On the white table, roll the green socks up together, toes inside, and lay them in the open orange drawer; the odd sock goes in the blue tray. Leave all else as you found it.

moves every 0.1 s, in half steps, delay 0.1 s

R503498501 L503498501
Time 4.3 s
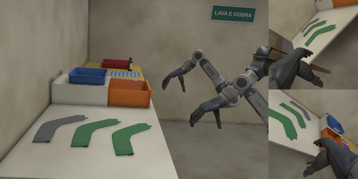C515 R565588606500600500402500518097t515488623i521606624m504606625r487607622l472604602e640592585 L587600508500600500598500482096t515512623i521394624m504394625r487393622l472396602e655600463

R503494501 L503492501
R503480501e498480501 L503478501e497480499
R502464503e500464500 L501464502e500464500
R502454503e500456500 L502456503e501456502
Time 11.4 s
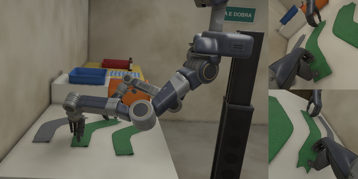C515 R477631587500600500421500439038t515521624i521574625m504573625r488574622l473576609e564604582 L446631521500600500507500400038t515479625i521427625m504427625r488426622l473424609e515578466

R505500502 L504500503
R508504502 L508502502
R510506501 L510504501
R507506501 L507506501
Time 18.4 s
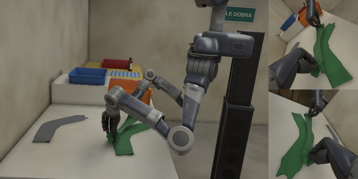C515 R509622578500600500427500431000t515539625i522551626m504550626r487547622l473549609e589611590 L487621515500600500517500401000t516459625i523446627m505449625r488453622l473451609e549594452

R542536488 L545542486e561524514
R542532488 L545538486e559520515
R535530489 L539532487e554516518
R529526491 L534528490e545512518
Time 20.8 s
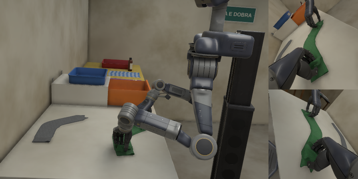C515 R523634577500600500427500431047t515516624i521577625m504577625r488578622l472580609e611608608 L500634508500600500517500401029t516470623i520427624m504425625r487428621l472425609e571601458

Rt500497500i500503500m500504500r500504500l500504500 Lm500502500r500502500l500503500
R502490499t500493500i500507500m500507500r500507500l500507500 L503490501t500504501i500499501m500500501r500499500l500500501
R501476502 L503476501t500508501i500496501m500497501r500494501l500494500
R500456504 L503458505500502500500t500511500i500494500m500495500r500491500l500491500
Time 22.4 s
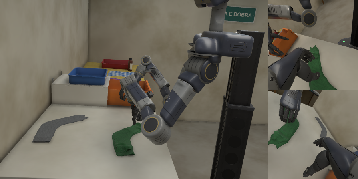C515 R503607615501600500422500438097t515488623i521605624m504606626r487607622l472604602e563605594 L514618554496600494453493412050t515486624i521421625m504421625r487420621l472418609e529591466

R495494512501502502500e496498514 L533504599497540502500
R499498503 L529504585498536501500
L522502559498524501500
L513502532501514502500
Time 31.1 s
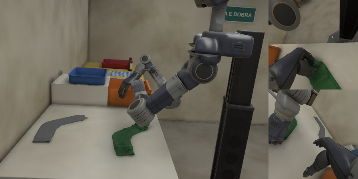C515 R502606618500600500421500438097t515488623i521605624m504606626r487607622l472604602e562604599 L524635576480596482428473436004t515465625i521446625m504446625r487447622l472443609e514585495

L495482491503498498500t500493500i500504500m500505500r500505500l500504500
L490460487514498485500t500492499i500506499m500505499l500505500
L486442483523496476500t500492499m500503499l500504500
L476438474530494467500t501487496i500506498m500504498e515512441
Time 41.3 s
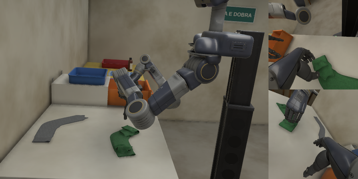C515 R502606618500600500421500438097t515488623i521605624m504606626r487607622l472604602e562604599 L504617557486598483439478424044t515483624i521423625m504423625r487425621l472423609e513580477

L531560526486522512500t500496499m500501500
L521564518491516508500t501491499i500505500m500503500
L511556508496508505500t500499500i500501500m500501500
L504538500t500494499i500503500m500502500
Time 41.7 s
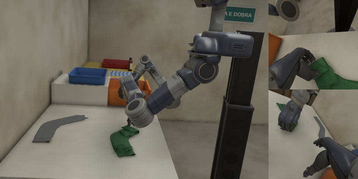C515 R502606618500600500421500438097t515488623i521605624m504606626r487607622l472604602e562604599 L508629560478595478432469433035t515476624i521427625m504426625r487426621l472424609e513582482

L502522499t500501500i500501500r500505500l500505500
L502510499499500503500t500495499i500504500m500502500
L503504501494500506500t500499501i500504500m500504500r500505500l501505500e491490508
L503502501491500509500m500504500r500505500l501505500
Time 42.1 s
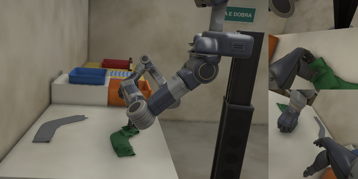C515 R502606618500600500421500438097t515488623i521605624m504606626r487607622l472604602e562604599 L508633561476594477433466434029t515473623i521431625m504428625r487431621l472429609e513583483

L500502500491498509500t500499501i500503500m500504500r500505500l500505500
L502502499492498507500t500497500i500503500m500504500r500505500l500505500
L501504497496500505500t500496500i500502501m500504500r500505500l500505500
Lt500496500i500502501m500504501r500505500l500505500
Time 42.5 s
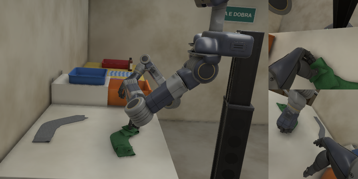C515 R502606618500600500421500438097t515488623i521605624m504606626r487607622l472604602e562604599 L508634561472592472435460436023t515472624i521435625m504433625r487436621l472435609e512582485

L501504497498500501500t500496500i500502501m500504501r500505500l500505500
Lt499496500i500503500m500504500r500505500l500505500
L498504497t499496500i500504500m500505500r500505500l500506500
L498504497t500495500m500505500r500505500l500506500
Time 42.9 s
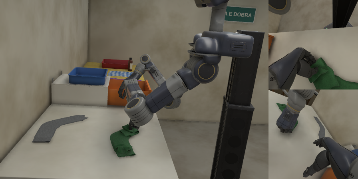C515 R502606618500600500421500438097t515488623i521605624m504606626r487607622l472604602e562604599 L508634561471591472435459436014t515468625i521439625m504439625r487442622l472441609e512582486

Lt500495500i500503501m500505500r500505500l500506500
L499492494506496494500t500494500i500503501m500505500r500505500l500506500
L494478490514494488500t500493500i500503501m500505500r500505500l501505500
L490458483525488479500t500492499i500506500m500506500r500505500
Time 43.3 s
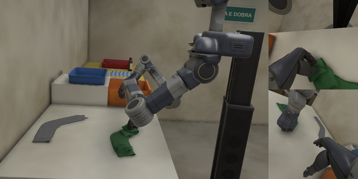C515 R502606618500600500421500438097t515488623i521605624m504606626r487607622l472604602e562604599 L507632560476594475434465433005t515464625i521443626m504445626r487449622l472449610e513582483

L486444476534480471500t500491499i500507499m500506499r500504500
L481446470542472469500t500491499i500508498m500507499
L479456466545466470500t500492498i500505498m500503498
L478470462546460472500t501485495i499509497m500505497
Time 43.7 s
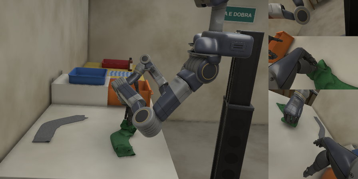C515 R502606618500600500421500438097t515488623i521605624m504606626r487607622l472604602e562604599 L504622555500600503446502416001t515463626i522447626m504447627r487453622l473451609e524590470

L478480462546458476500t502478492i499512496m501507496e597552464
L481492462547456481500t502476491i498514495e609554482
L480504461547454485500m501508497
L480516456549456489500i498513495
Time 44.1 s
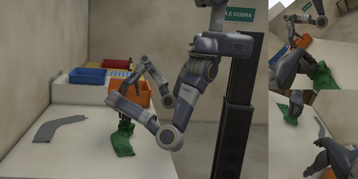C515 R502606618500600500421500438097t515488623i521605624m504606626r487607622l472604602e562604599 L500619549508593535475536410000t514462626i521447626m504447626r487453622l473451609e542599465

L478528453550462490500
L478540457547472494500m501508496
L481546462540480498500
L488538475525488500500
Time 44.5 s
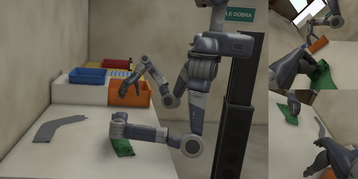C515 R502606618500600500421500438097t515488623i521605624m504606626r487607622l472604602e562604599 L495625541500573568500568427000t513461626i521447627m504447627r487453622l473451609e565608475

L495524487512496500500
L499510494
hold
L503500501500500500500
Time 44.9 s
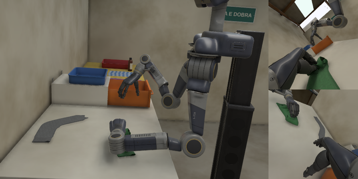C515 R502606618500600500421500438097t515488623i521605624m504606626r487607622l472604602e562604599 L493629538497567574502574433000t513461626i521447627m504447627r487453622l473451609e567609478

hold
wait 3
Lt503481493i499511496m500506496r500498500l499498500
Lt502496497i500496500m500495498r500493500l498491501
Lt502515499i500483500m500484499r499476501l498478501
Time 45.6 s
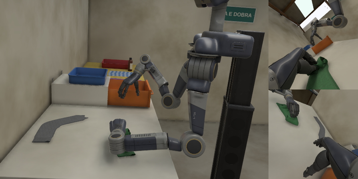C515 R502606618500600500421500438097t515488623i521605624m504606626r487607622l472604602e562604599 L493629538497567574502574433000t513461625i521446627m504446627r487452622l472450609e567609478

Lt502521500i500480500m501480500r499473500l500476500
Lt501524500i500482499m501485499r501479500
Lt500513499i500489498m500490499r501490499l501491499
Li500495499l501494499
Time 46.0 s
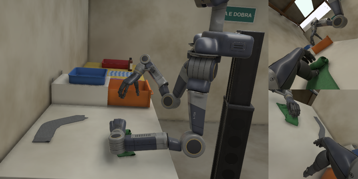C515 R502606618500600500421500438097t515488623i521605624m504606626r487607622l472604602e562604599 L493629538497567574502574433038t515479624i521426626m504427625r487425622l472425610e567609478

Lt500505500
Lt500506500r500499500
Lt500506501
hold
L502498499t500506501
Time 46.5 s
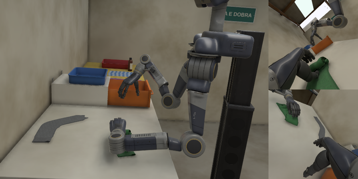C515 R502606618500600500421500438097t515488623i521605624m504606626r487607622l472604602e562604599 L493629538497567574502574433044t515482624i521422625m504423625r487422622l472420609e567609478

L502494495497500499500t500507501
L501492486491500500500
L502484478482500501500
L503474473472500500500
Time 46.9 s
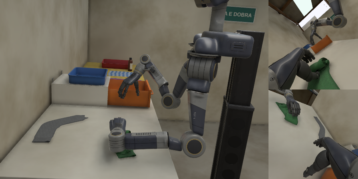C515 R502606618500600500421500438097t515488623i521605624m504606626r487607622l472604602e562604599 L493628536497570571502571430048t515486625i521422625m504423625r487422622l472420609e567609477

L504466479460500497500t500501500e488490463
L502456492448500497500t500497500e469480444
L501452506439500498500t500496500
L502456520435502498500
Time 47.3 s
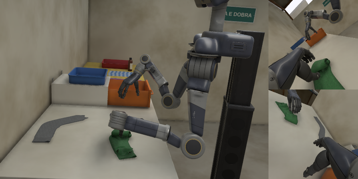C515 R502606618500600500421500438097t515488623i521605624m504606626r487607622l472604602e562604599 L493620532499593538503538407049t515486625i521422625m504423625r487422622l472420609e560605466

L502466531435500498500
L500476541439498498500
L500486541449498499500
L502492531463498500500
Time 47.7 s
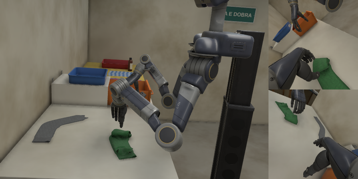C515 R502606618500600500421500438097t515488623i521605624m504606626r487607622l472604602e562604599 L493615537500600497503497400047t515484625i521422625m504423625r487422622l472420609e540595460

L504496519479500500500
L504498507493500499500
R503498498 L503498501
hold
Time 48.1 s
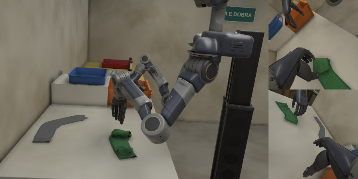C515 R502606618500600500421500438097t515488623i521605624m504606626r487607622l472604602e562604599 L493614540500598483503483402047t515484625i521422625m504423625r487422622l472420609e528589463

hold
hold
hold
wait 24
L504506503496508500500t500498500i500501500m500501500r500501500l500501500
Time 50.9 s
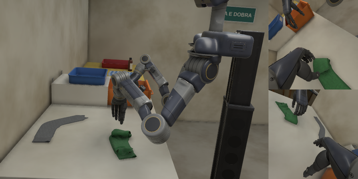C515 R502606618500600500421500438097t515488623i521605624m504606626r487607622l472604602e562604599 L493614540501599483503483401047t515484625i521422625m504423625r487422622l472420609e528589463

L508514509489516501500t500495499i500502500
L513524518483530503500t500499500i500501500m500500501
L515536523479540503500m500501500
L514544522480540505500
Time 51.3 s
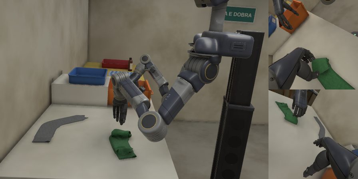C515 R502606618500600500421500438097t515488623i521605624m504606626r487607622l472604602e562604599 L494617542497597476491476403043t515481624i521424625m504423625r487423622l472421609e524587465

L512548516484532504500e477488524
L509548509492518502500e492498514
L505544502496506500500
L502534499m500499500
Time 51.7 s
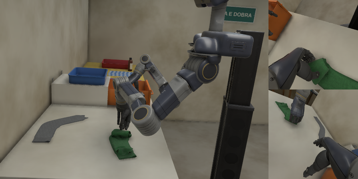C515 R502606618500600500421500438097t515488623i521605624m504606626r487607622l472604602e562604599 L496629545488593466469464412044t515483625i521424625m504424625r487423622l472421609e519585471

L502520499t500495500i500505500m500504500r500504500l500505500
L503510501497500502500t500494500m500505500r500505500l500506500
L501504502493500504500i500505500r500505500l500506500
Lt500494499i500505500m500505500r500505500l500505500
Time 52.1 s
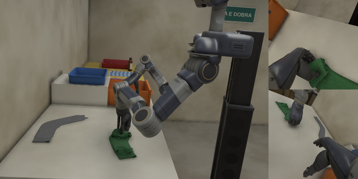C515 R502606618500600500421500438097t515488623i521605624m504606626r487607622l472604602e562604599 L496633545487592464469462413036t515479625i521429625m504428625r487427622l472426609e519586472

L502502499497500502500t500494499i500505500m500505500r500505500l500505500
L501502497i500505500m500505500r500505500l500505500
L502502499t500496500i500505500m500505500r500505500l500505500
L502502499t500497500i500505500m500505500r500505500l500505500
